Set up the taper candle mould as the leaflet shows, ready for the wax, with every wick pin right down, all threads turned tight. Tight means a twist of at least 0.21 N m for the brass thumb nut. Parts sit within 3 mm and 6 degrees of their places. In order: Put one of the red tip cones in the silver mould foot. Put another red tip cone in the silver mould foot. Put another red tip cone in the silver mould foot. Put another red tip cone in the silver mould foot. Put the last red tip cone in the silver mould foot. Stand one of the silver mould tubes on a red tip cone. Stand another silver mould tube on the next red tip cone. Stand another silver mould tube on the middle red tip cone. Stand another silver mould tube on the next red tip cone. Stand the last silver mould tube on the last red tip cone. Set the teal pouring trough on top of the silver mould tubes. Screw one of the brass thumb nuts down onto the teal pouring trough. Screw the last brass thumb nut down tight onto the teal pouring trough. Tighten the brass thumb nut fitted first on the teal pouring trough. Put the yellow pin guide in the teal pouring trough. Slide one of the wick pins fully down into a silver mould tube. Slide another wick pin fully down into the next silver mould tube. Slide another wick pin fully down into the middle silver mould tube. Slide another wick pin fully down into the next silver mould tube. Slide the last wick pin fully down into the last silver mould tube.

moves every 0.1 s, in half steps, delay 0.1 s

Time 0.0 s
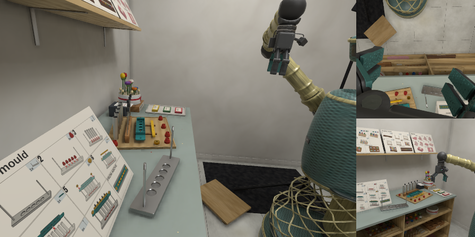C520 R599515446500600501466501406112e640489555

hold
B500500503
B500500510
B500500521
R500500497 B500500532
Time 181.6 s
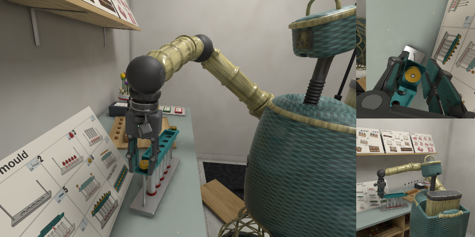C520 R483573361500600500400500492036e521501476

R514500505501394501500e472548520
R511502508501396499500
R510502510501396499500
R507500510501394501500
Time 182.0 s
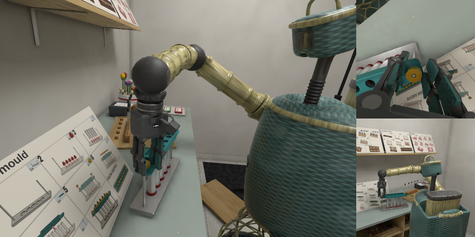C520 R485573363500600500436500423036e515512480

R504500510501418501500
R501500504500460500500
hold
hold
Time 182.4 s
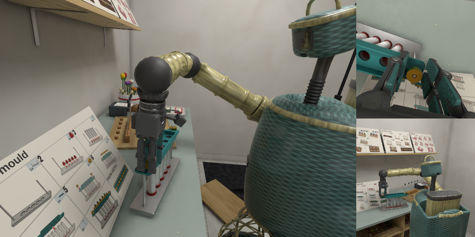C520 R486573364500600500479500402036e513517482

R500500500
R500500497500524500489
R497500492500566500500
R494498486500596500500
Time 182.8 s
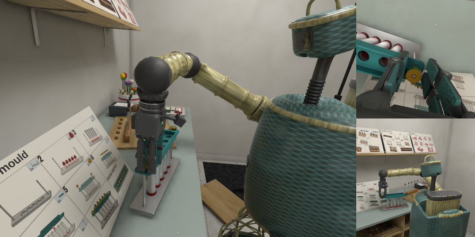C520 R486573364500600500465500406029e514514481

R491498489499606499500
R490498490499606499500e528446477
R489498492500606500494
R489498494500606500500
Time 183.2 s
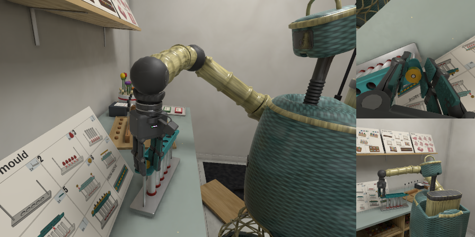C520 R484573362501600500409501458029e520504476

R486498497500604500500
R486498500501604501500
R486498503501606501500e539444474
R489498506500606503500e543442473
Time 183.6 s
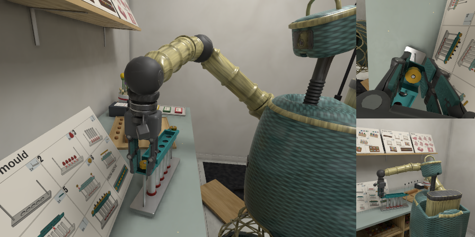C520 R481573361501600500407501536029e526493471

R492498509501604501500e545444471
R493498510501604501500e545446468
R494498511500606500500e548448465
R497498511500606500500e550448463
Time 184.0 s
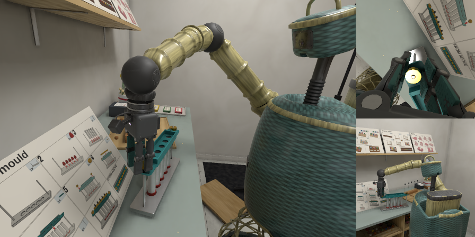C520 R479573364500600499460501592029e536482465

R502498513501604499500e553450457
R503498508503580500500e543460464
R503498503503540500500e522480480
R501498496500486500510
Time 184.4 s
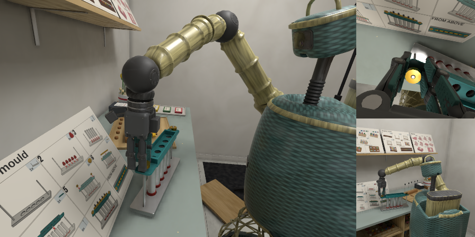C520 R479573366499600500524500597029e544474459

R501498490500434500507
R500498489501404499500
R500500489500396500500e450550535
R504502487500394500500e455548532
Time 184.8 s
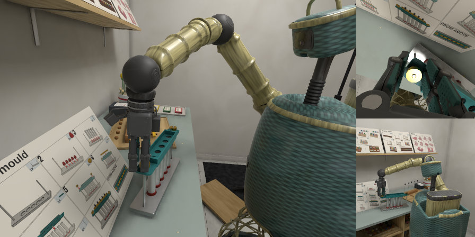C520 R479573364500600500475500597036e535483466

R508500489501394501500e457550530
R510500490500394500500e458552529
R510500493500394500500
R513500496500394500500
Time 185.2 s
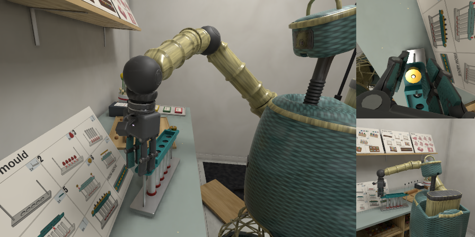C520 R481573362500600500413500549036e526494472

R514500497500396500500
R514502500500396500500
R514502503501396501500
R511500506501394501500
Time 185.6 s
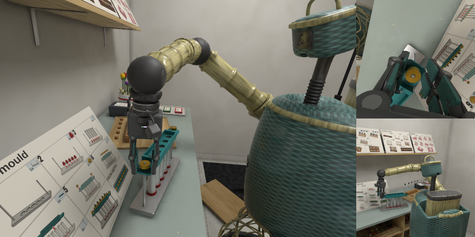C520 R484573361500600500404500472036e519505477

R510500507500394500500
R510502510500396500500
R509502511500396500500
R506500508501418501500
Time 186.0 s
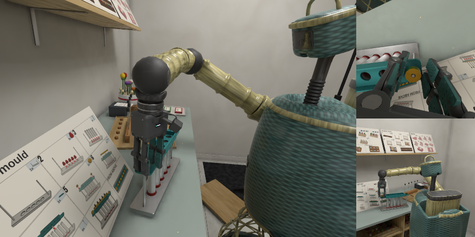C520 R486573363500600500452499412036e513516482

R501500504503460500500
R500500497501514499489
R497500492500566500500e517462486
R494498489500596500500e524448481
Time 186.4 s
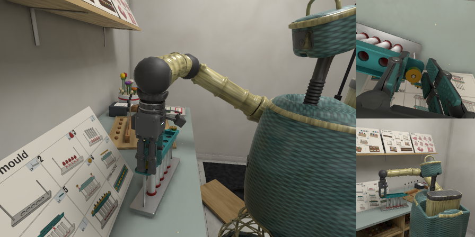C520 R486573364500600500465500406030e514515481

R491498489500606500500e524448478
R490498490499606499500e527448478
R489498492500606500494e529448478
R489498494500606500500e529450478
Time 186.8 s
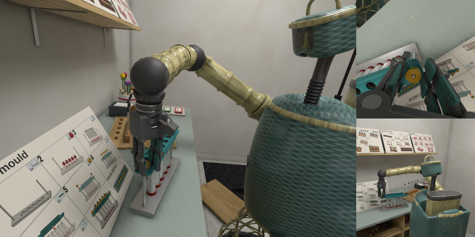C520 R484573362501600500409501458029e519504476

R486498497499606501500e532448478
R486498500499606501500
R487498502501604501500
R487498504501604501500
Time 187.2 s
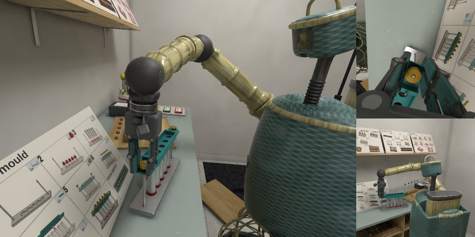C520 R481573362501600499407501536029e526494472

R490498507501606501500e543444470
R492498509500606500500e546444467
R494498511500604500500e548446465
R497498511503604500500e549448464
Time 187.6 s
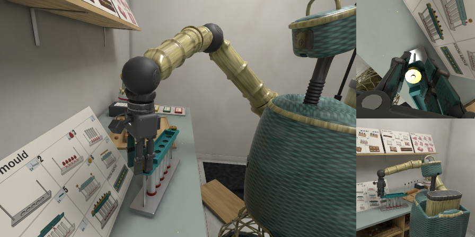C520 R479573364500600499460501592029e535483466

R500498511503606500500e552448458
R502498510500582500500e545460465
R501496504500540500500e524480481
R500496497501486501510
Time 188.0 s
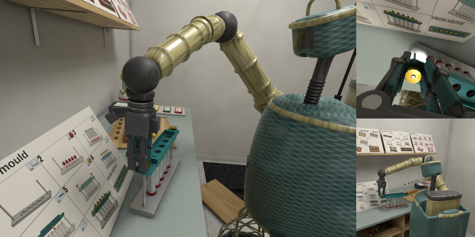C520 R479573366500600499525501597029e544475460

R498496490501434501507
R500500489500404500500
R500502489501394499500
R504500490500394500500e454550530
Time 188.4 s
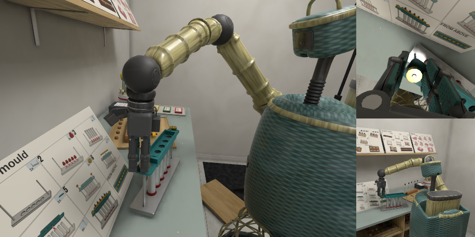C520 R479573364500600500474500597036e534484466

R508500489500396500500
R510500490500396500500
R511502491500394500500
R511502494500394500500
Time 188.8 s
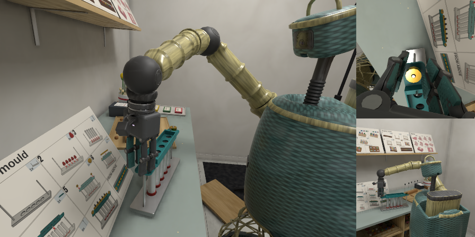C520 R481573362500600500413500549036e526495472

R514500497501394501500
R514500500501396501500e472544520
R514500503500396500500e475544520
R513500507500394500500
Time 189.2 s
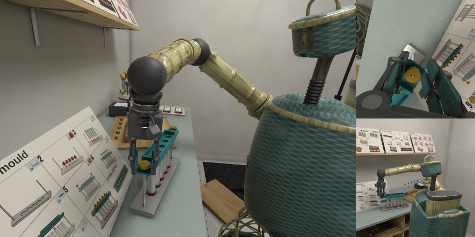C520 R484573361500600500404500473036e519505477

R510500510500394500500
R509500508500396500500
R509502508501396501500
R506502508501418501500
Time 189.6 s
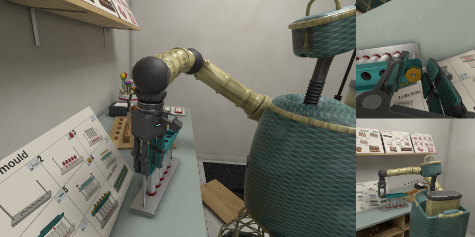C520 R486573363500600500452500412036e514516482

R500500506501460499500
hold
R501500499500500500500
hold
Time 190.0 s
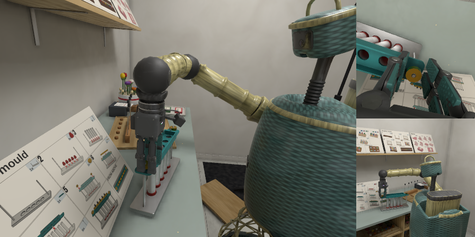C520 R486573364500600500478500402036e512519482

hold
R497500494500544500489
R497500489500588500500
R496500487500604500500
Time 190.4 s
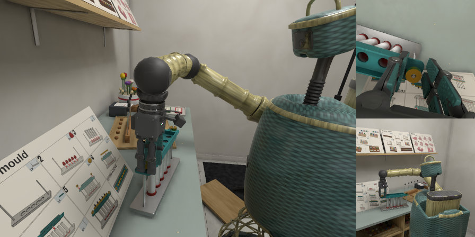C520 R486573363500600500457500410030e514514481

R494500489500606500500
R491500489499606499500e528446477
R490500493499606499493
R487498496500606500504
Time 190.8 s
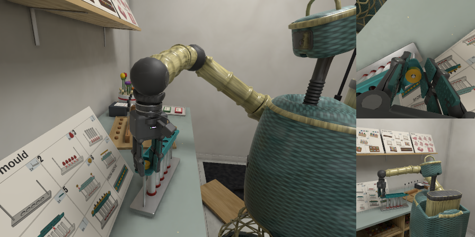C520 R484573362500600500406500467030e520503476

R487498499500606500500
R489498500500604500500
R489498503500604500500e538446475
R490498507500606500500e542442471
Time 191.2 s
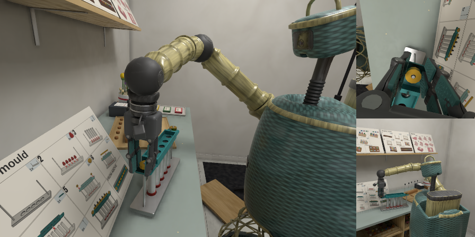C520 R481573362501600500410501544029e527493471

R492498509501606501500
R494498509501604501500
R497498511501604499500
R500498511501606499500e552446461
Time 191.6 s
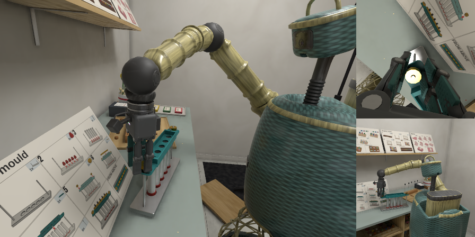C520 R479573364500600499469501595029e536482466

R503498511501598499500
R503498506501560501500
R503498500501514501510
R501498493500460500506
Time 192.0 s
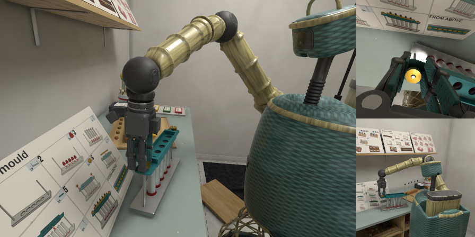C520 R479573366500600500525500597029e543475460

R500498489500416500500
R498500490500398500500e451550533
R503500489501394501500e455550529
R507500487501394501500e455550529
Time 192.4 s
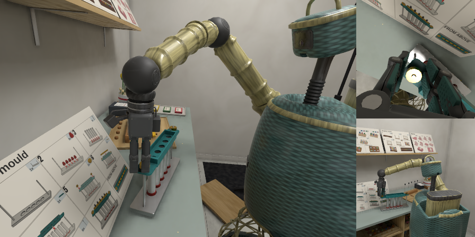C520 R479573364500600500465500594035e533485467

R507500490500396500500e457552527
R508500491500396500500e459552525
R513500493500394500500e464552523
R514502497501394501500
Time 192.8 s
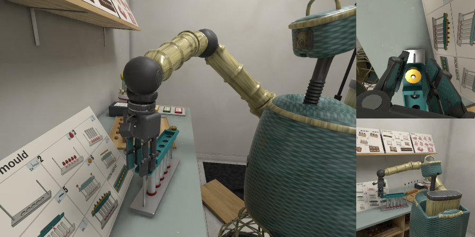C520 R481573361500600500409500540035e525496473

R514502500501394501500
R513500501500396500500
R513500504500396500500
R513500507500394500500
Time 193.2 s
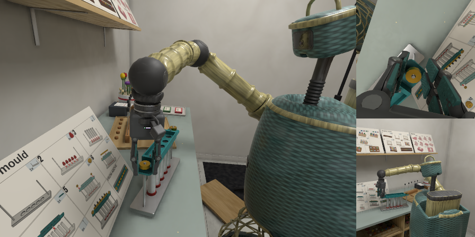C520 R484573361500600500407500463035e518507478

R511500508501394501500
R507502510503396500500
R506502511503402500500
R503502506500438500500
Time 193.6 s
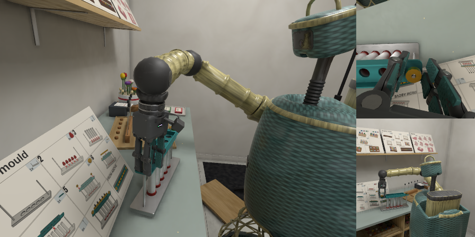C520 R486573363500600500461500408035e513518482

R501500501500486500490
R500498494500542500500
R497500489500584500500
R494498489499602499500
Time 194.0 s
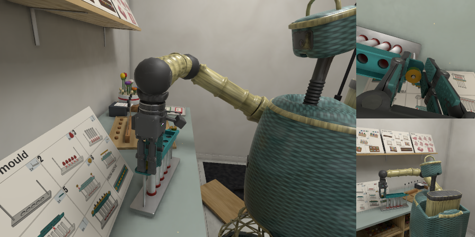C520 R486573363500600500457500410029e514515481

R490498490500606497500e525446477
R489498492500606500494
R489500494500606500500
R486500497500606500500
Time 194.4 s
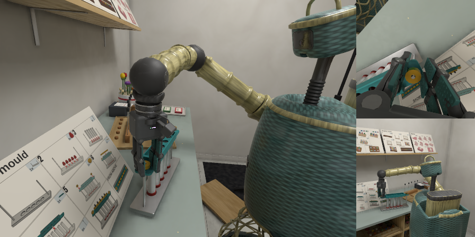C520 R484573361500600500406500467029e519504476

R486498500500606500500
R489498503501606501500
R489498506501606501500e539442474
R490498507500604500500e542442471
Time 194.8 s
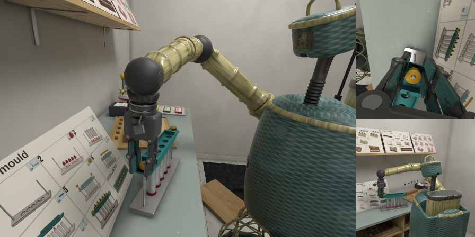C520 R481573362500600500411501545029e526494472

R493498510500604500500
R494498511503606500500
R497498511503606500500
R500498511501604499500e552446461
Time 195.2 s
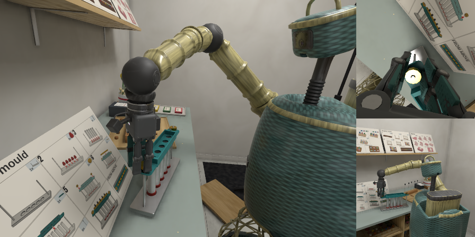C520 R479573364500600500469500595029e535483466

R503498511500598500500
R504498507503562500500
R503498500503514500510
R501498493501458499507
